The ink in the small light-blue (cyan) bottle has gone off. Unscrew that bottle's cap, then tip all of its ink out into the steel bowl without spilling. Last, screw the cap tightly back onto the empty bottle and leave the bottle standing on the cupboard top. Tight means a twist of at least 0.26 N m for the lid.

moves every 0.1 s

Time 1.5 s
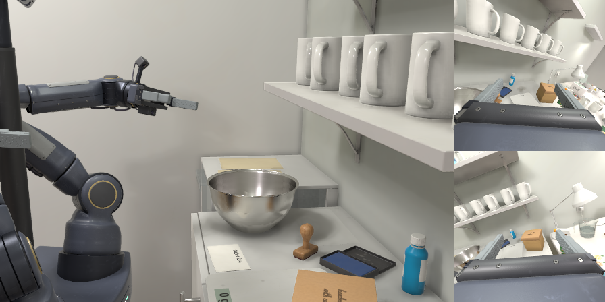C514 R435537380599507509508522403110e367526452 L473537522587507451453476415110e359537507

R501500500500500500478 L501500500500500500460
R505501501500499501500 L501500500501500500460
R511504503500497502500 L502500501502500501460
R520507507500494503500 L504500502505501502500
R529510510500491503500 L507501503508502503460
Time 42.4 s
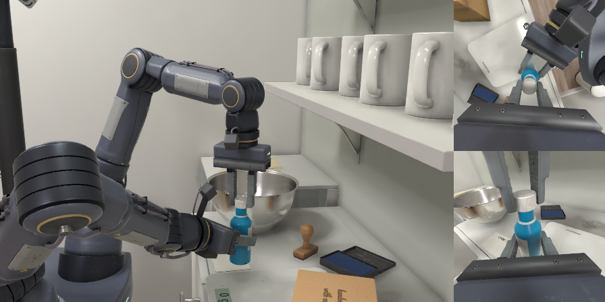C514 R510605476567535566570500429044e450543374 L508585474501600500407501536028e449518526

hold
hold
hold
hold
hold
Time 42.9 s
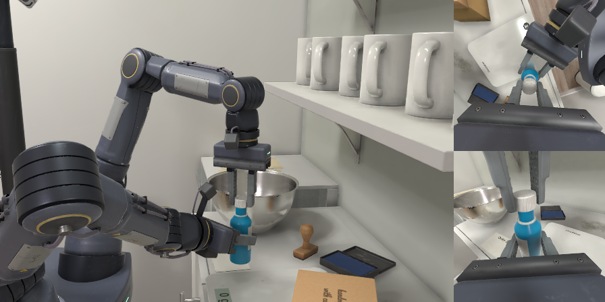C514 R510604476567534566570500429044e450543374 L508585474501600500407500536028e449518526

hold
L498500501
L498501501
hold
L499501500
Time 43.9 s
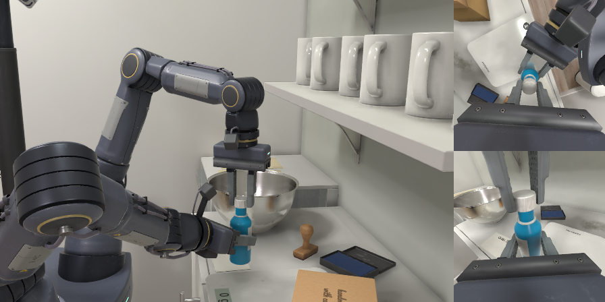C514 R510604477567534566570500429044e450543374 L508585474501600500407500536028e449518526

L499501500
L499500499
L498501499
L497501499
L496501500
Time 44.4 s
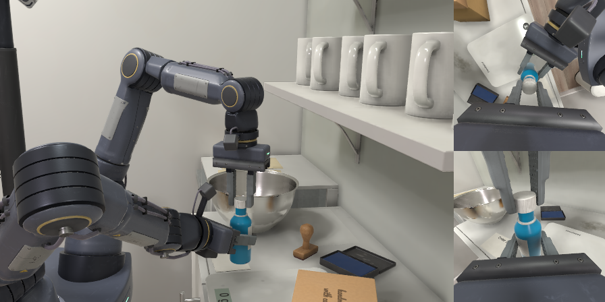C514 R510604477567534566570500429044e450544374 L507585474501600500407500536028e449517526

L498500501
L500499501
L500500501
L500501500
L499501500
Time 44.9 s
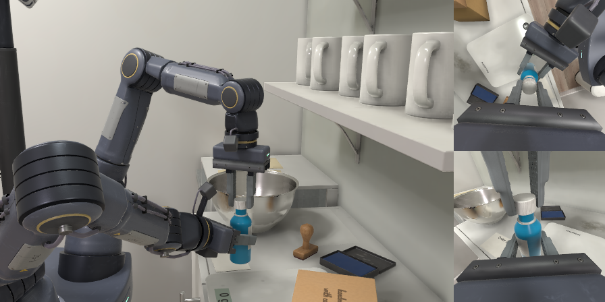C514 R510604477567534566570500429044e450543374 L507586474501600500407500536028e449518526

L499501501
L499501501
L499501501
L499501500
L499501500
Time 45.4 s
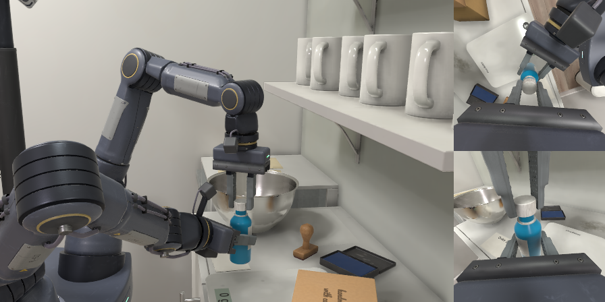C514 R510604477567534566570500429044e450543374 L507586474501600500407501536028e449518526

L499502500
hold
L499501501
L499501501
L499501501
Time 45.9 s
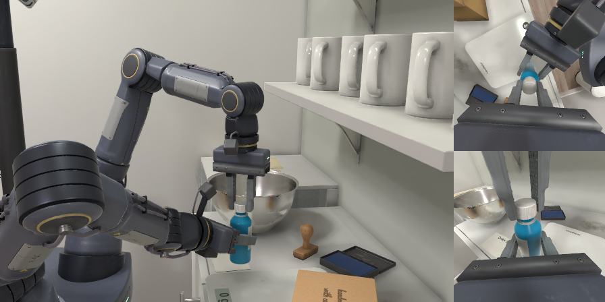C514 R510604477567534566570500429044e450543374 L507587474500600500407500536028e449518526

L499501501500500500500
L499502500
hold
L499502500500500500500
hold
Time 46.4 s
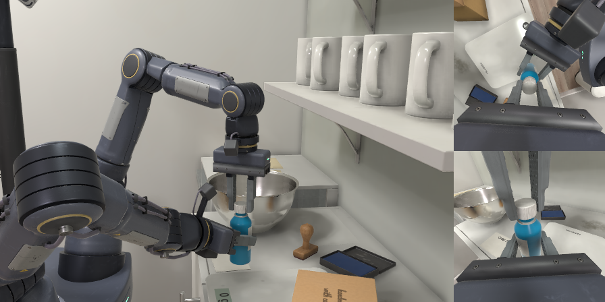C514 R510604477567535566570500429044e450543374 L507588474500600500407500536028e449518526

hold
L499501501
hold
hold
R499499500 L499499500
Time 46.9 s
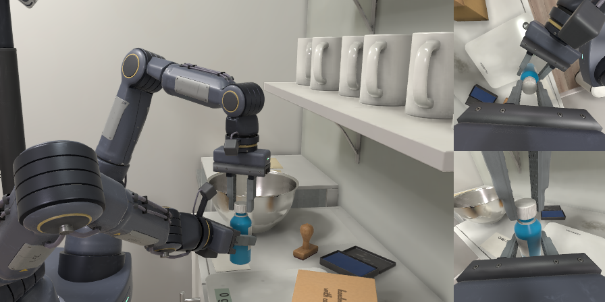C514 R510604477567535566570500429044e450543375 L507588474500600500407500536028e449518526

hold
L499500500
hold
hold
L499500501500508500500
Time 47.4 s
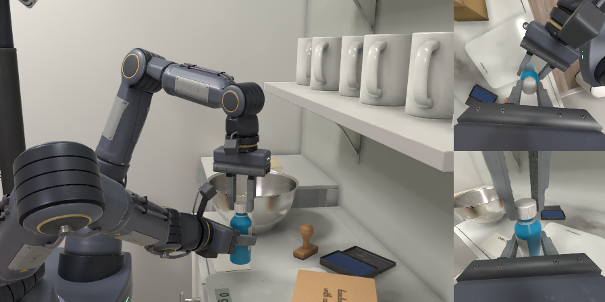C514 R510604477567534566570500429044e450543374 L507588474500600500407500536028e449518525

L499500501500517500500
L499500501500532500500
L499500501500545500500
L499500500500553500500
L499500500500557500500
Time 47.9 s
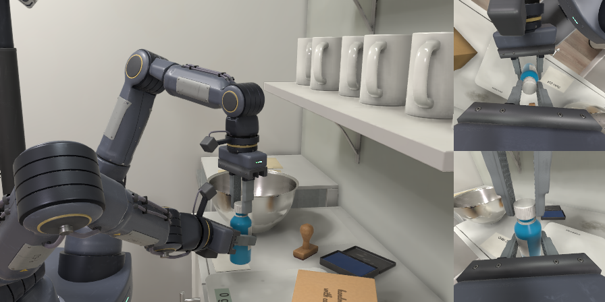C514 R510604477567534566570500429044e450543374 L507588474500600500451500587028e451519528

L499500500500558500500
L499500501500558500500
L499500501500558500500
L499500501500558500500
L499500501500558500500
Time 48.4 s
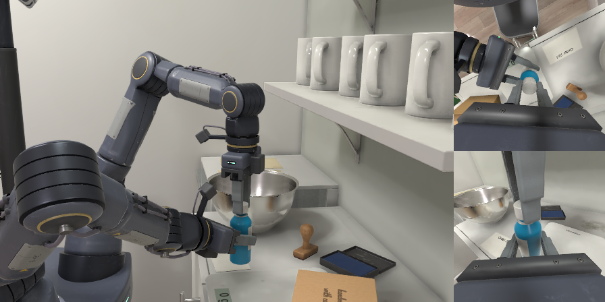C514 R510604477567535566570500429044e450543375 L507588474500600500549500587028e454520531

L499500501500558500500
L499500501500558499500
L499500500500558499500
L499500500501557500500
L499500501501558500500
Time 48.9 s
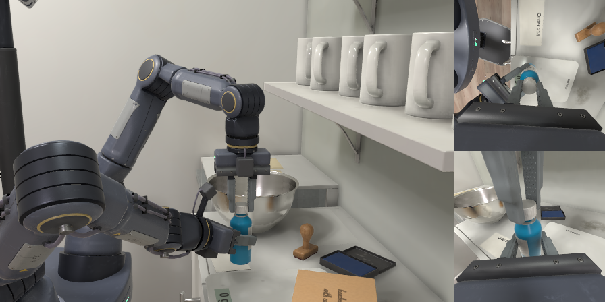C514 R510604477567534566570500429044e450543374 L507588474500600500600500503028e457522534

L499500501500558500500e510507508
L499500501500557500500
L499500501500557500500
L499500501500558499500
L499500501500558499500
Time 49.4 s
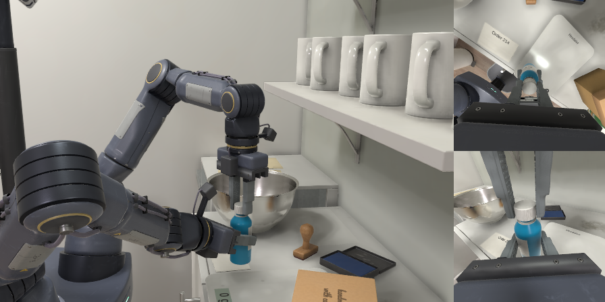C514 R510604477567534566570500429044e450543375 L507588474500600500556500417028e461525537

L499500501500558500500
L499500500500554500500
L499500500500548500500
L499499500500536500500
L499500501500523500500
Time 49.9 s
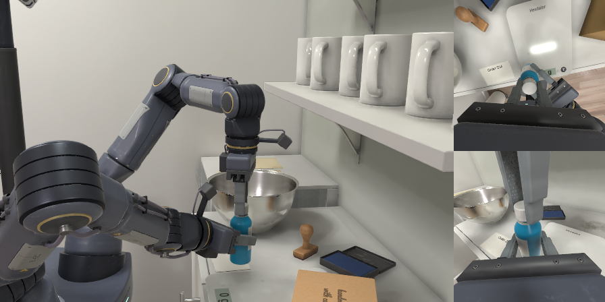C514 R510604477567535566570500429044e450543374 L507588474500600500478500402028e465528540

L499500501500516499500
L499500501500513499500
L499499500500511500500
L499499500500509500500
L499499500500507500500
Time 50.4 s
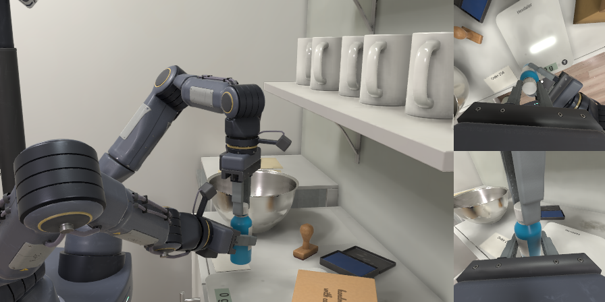C514 R510604476568534565569500428044e450543375 L507588474500600500460500408028e466529540

L499500501500506500500
L499500501500505500500
R499499500500500500500 L499499500500499500500
hold
hold
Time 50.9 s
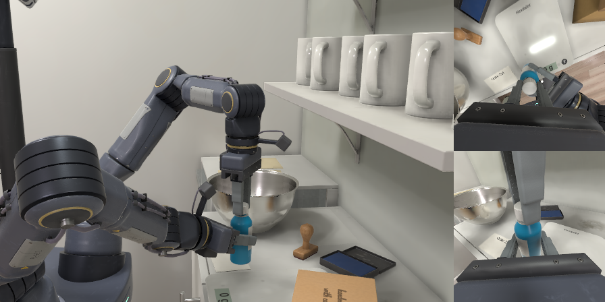C514 R510604476568535564568500427044e450542376 L508588474500600500460500408028e466529540

hold
hold
L499500501500500500515
hold
hold
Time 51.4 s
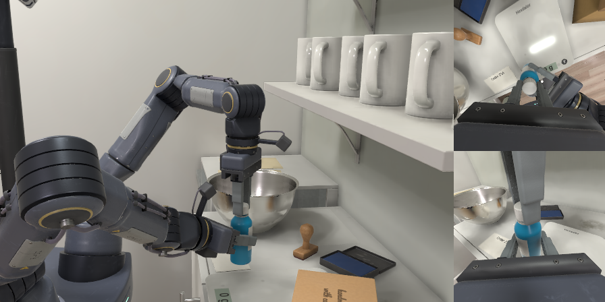C514 R510604476568535564568500427044e450542376 L508589474500600500460500409035e466529540

hold
L498499500
hold
L499497500500500500516
L499491500
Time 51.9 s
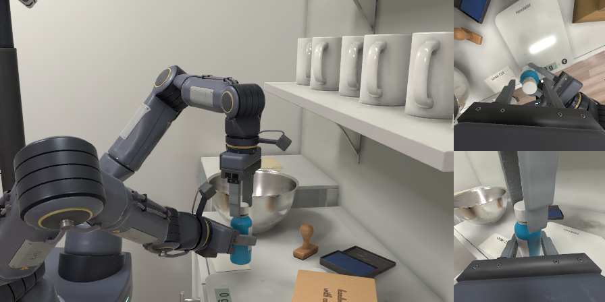C514 R510604476568535564569500427044e450542375 L508588474500600500460500408059e466529540

L499483501500500499500
L497470506499500495500
L495462513497500491540
L492464522495500486540
R500499501 L490472529495500483536
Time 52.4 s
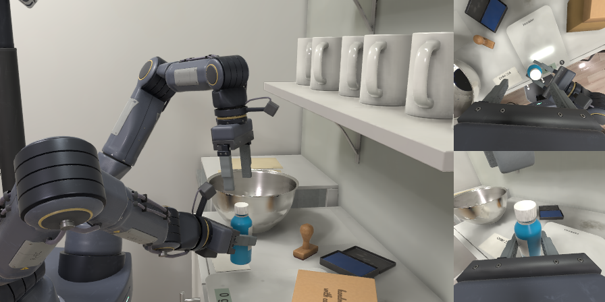C514 R510604476568535564569500427044e450542375 L506574478511599496460501409088e455524545

R505499501500501500500 L489479532495500482500
R513499500500503500500 L489484531495500484500
R526499499500507500500 L490489528496500486500
R538498498500510500500 L492493522497500488500
R549498498500513499500 L494495516498500492500
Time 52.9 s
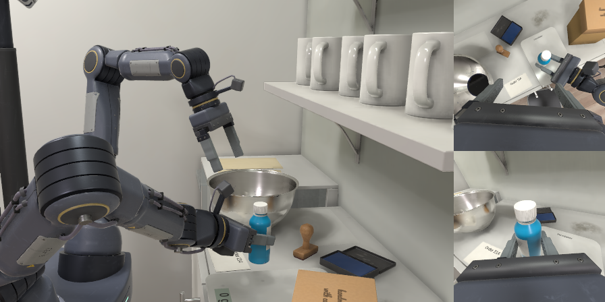C514 R523604476575535557561500420044e454542380 L501567494539591488461505408110e419516550

R553498498500514499500 L496497510498500495500
R556498498500515500500 L498498505
R557498498500515500500
R556498498500515500500
R555500497500514500500
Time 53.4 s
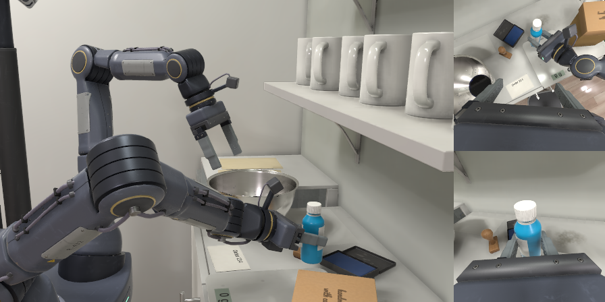C514 R552604475587535536539500408044e465545393 L501566496542590487461505408110e412516548

R554501497500514500500
R555503497500515499500
R555505498500515499500
R555508498500514500500e522523539
R553512498501510500500e521528536
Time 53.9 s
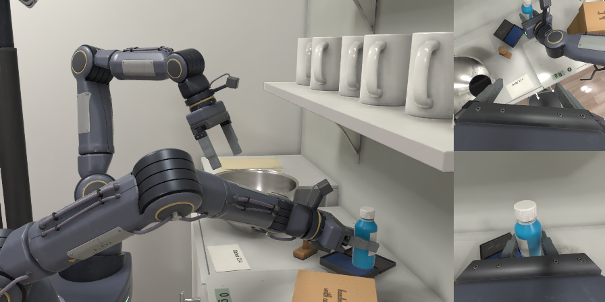C514 R578606475592535516517500401044e476554411 L501566496542590487461505408110e412516548

R549516498500506499500
R544526498500503499500
R533530499
R519527500
R507517500
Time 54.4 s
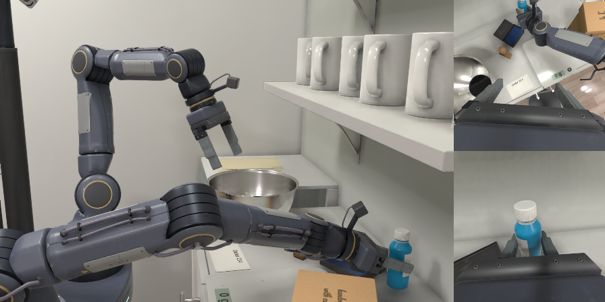C514 R598619475593534511512500401044e485571423 L501566496542590487461505408110e411516548

R501509499
R499504499
hold
hold
hold
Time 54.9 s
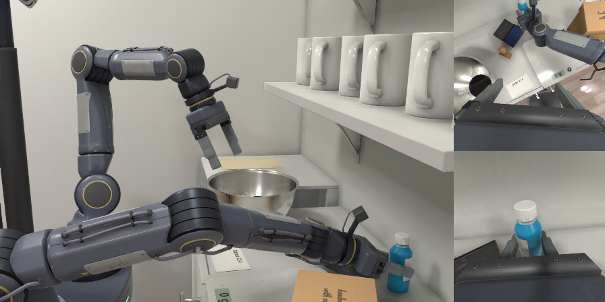C514 R598621475594534511511500401044e485573424 L500566496542590487461505408110e411516548

hold
L499500499
hold
L498500498
hold
